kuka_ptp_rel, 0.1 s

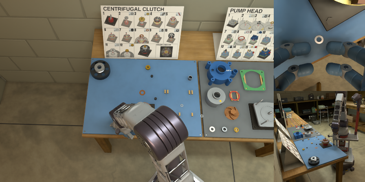R joints 12 15 139 0 25 160, 643 -70 18, 0 0 -100, -99 -15 0, 20, tips 18 -19 130, 18 17 130, -18 17 130, -18 -17 130. Torso joints 346. Base. Camera 400 123 1199, 26 -31 -92, -77 -64 0

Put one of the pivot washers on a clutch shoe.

PTP_REL {A1 -0.03, A2 0.96, A3 0.22, A4 0.02, A5 -1.20, A6 0.01}
GRIP(16.7)
SET_thumb({thumb_x 0.0, thumb_y 1.2, thumb_z 0.2})
